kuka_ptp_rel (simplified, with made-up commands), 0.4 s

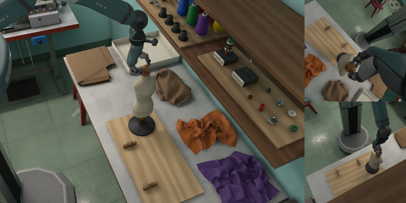R joints 0 50 74 57 166, 696 -1 425, 58 15 -80, -77 -19 -60, 26, tips 15 27 124, 24 68 125, 6 68 125. Torso joints 968. Camera 410 -994 1317, 22 65 -73, 97 -25 7

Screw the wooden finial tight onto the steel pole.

PTP_REL {A1 2.07, A2 0.43, A3 -0.95, A4 0.61, A5 -33.58}
GRIP(33.5)
SET_thumb({thumb_x -0.1, thumb_y -1.5, thumb_z 0.2})
SET_index({index_x 0.2, index_y 1.8, index_z -0.8})
SET_middle({middle_x 0.0, middle_y 1.8, middle_z 0.2})
